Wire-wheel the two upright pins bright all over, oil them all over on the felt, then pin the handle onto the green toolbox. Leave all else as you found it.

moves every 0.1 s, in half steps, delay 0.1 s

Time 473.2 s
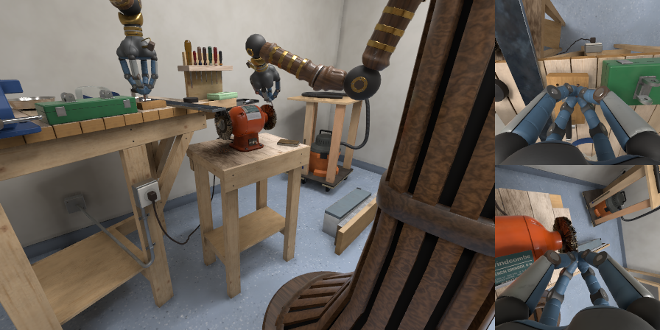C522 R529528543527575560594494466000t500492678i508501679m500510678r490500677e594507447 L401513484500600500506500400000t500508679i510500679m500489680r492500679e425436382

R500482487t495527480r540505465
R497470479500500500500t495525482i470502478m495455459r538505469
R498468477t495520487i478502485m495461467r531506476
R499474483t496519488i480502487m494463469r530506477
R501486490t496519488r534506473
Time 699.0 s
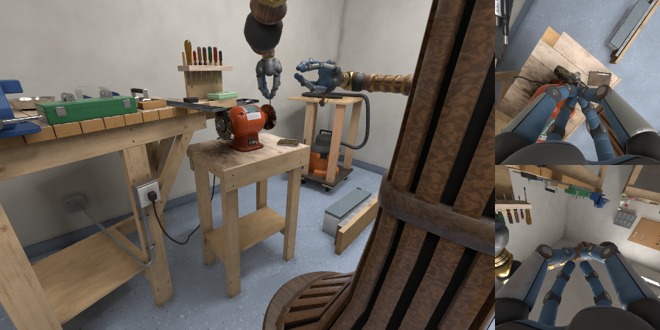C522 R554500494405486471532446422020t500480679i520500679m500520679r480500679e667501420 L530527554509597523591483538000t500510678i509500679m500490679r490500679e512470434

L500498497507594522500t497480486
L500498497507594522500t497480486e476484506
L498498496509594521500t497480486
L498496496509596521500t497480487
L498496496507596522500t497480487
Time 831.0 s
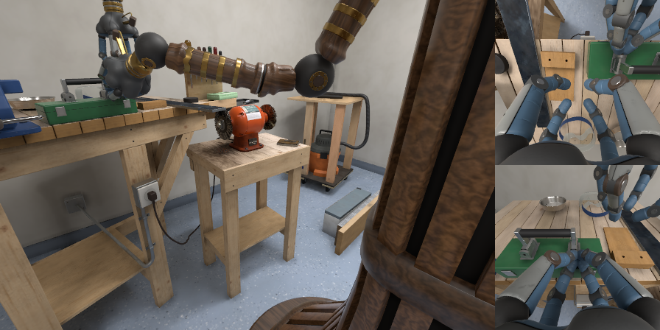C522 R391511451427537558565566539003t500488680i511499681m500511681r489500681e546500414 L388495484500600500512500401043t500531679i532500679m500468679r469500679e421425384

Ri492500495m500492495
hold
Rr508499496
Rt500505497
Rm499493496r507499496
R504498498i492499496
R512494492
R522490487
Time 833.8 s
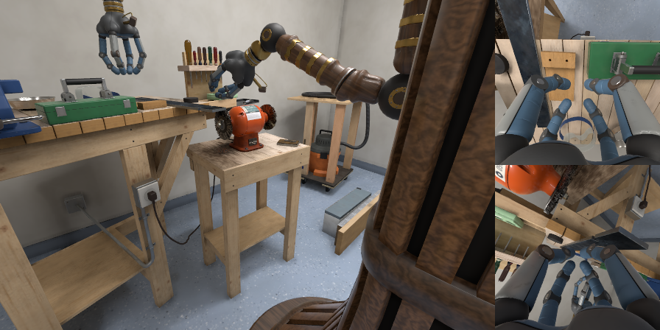C522 R474514487430557543432466435020t500480679i520500679m500520679r480500679e594511389 L388495484500600500512500401043t500531679i532500679m500468679r469500679e421425385

R589532547434550531500
R588532548434552531500
R586536547433552530500
R588538548434552528500
R588540548435554526500
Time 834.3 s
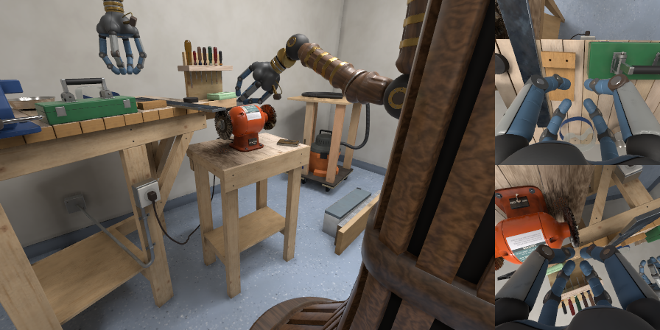C522 R499524501432563538435424509020t500480679i520500679m500520679r480500679e595511386 L388495484500600500512500401043t500531679i532500679m500468679r469500679e421425385

R589544547434556525500
R587546545434556525500
R588548548435556524500
R588552548437558522500
R587554545438560521500
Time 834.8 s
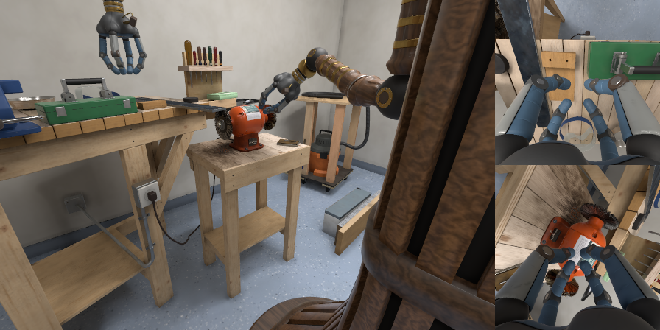C522 R523537514434568532479442579020t500480679i520500679m500520679r480500679e592512392 L388495484500600500512500401043t500531679i532500679m500468679r469500679e421425385

R587556545438560521500
R589558547438560521500
R586560547439562519500
R586564547439564516500
R589566547439564516500
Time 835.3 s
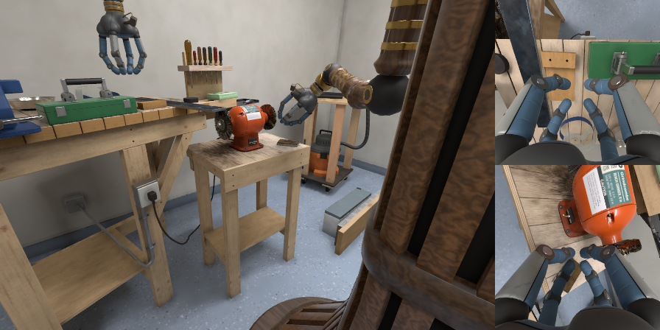C522 R548554528436572527539500592020t500480679i520500679m500520679r480500679e591511405 L388495485500600500512500401043t500531679i532500679m500468679r469500679e421425385

R586564544441562513500
R567552536454550511500
R546538523468536507500
R523518509483520501500
R506502500
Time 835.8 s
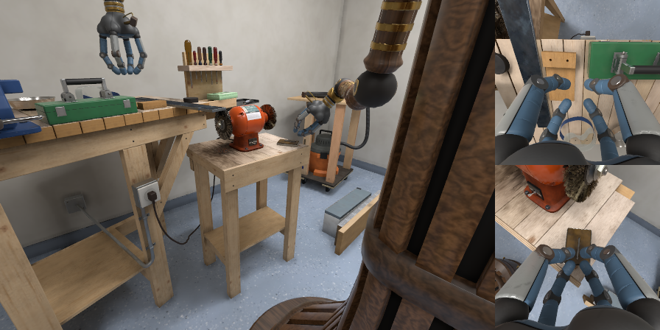C522 R568570539438576522574545550020t500480679i520500679m500520679r480500679e591509421 L388495485500600500512500401043t500531679i532500679m500468679r469500679e421425385

hold
hold
hold
hold
hold
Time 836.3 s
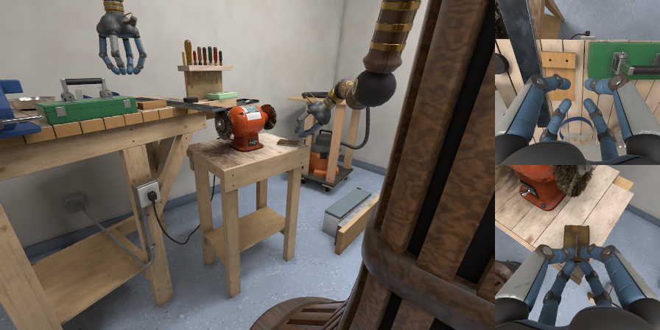C522 R569571539440576522575546547020t500480679i520500679m500520679r480500679e591509421 L388495484500600500512500401043t500531679i532500679m500468679r469500679e421425384

R497496497
hold
hold
hold
R500498497
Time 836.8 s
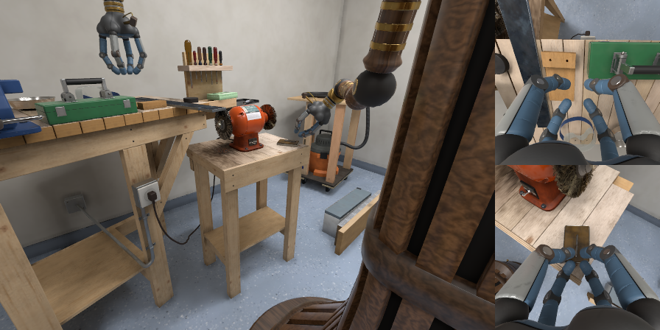C522 R568571539440577522575546547020t500480679i520500679m500520679r480500679e591509421 L388495485500600500512500401043t500531679i532500679m500468679r469500679e421425385

R496500499t500499500i501500500m500501500r499500500
R486506501500502500500
R475512505
R465518507500504500500
R464520506500506500500
R472520505
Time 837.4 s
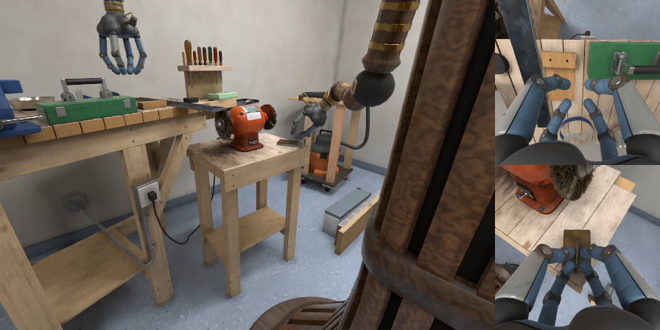C522 R562575541440577523576546545022t500479679i521500679m500521679r480500679e590508422 L388495485500600500512500401043t500531679i532500679m500468679r469500679e421425385

R485516503
R494514498
R500510497t500503499i497500499m500498499r502500499
R501504496t500506498i492500497m500493497r507500497
R501500496t500502499i498500499m500499500r501500499
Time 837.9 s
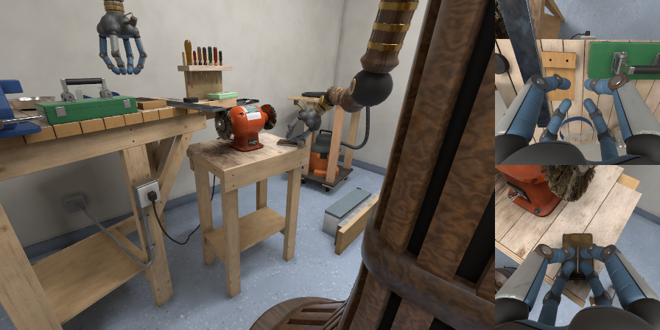C522 R559579542440577524577546545021t500479679i520500679m500520678r480500679e589508422 L388495485500600500512500401043t500531679i532500679m500468679r469500679e421425385

Rt500503498i495500497m500496498r505500498
R501498498t500504498i494500497m500495497r506500497
Rt500500501i501500502m500501502r499500502
Rt500501502i500500503m500500503r500500503
Rt500501502i500500503r499500503
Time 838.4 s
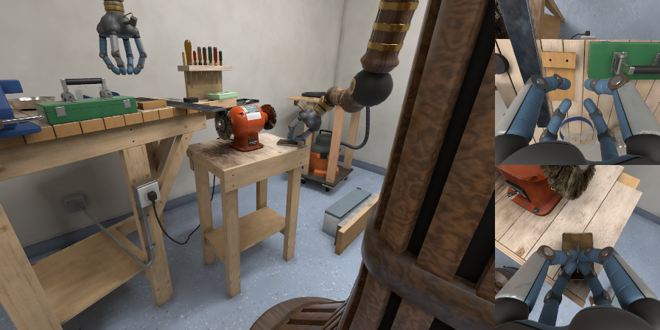C522 R559579542440577524577546545009t500485677i513500676m500514676r487500676e589508422 L388495485500600500512500401043t500531679i532500679m500468679r469500679e421425385

Rt500504501i496500501m500497501r503500501
Rt500505500i494500500m500495500r505500500
Rt500505500i494500500m500494500r505500500
Rt500506499i493500499m500494499r506500499
Rt500506499m500493499r507500499
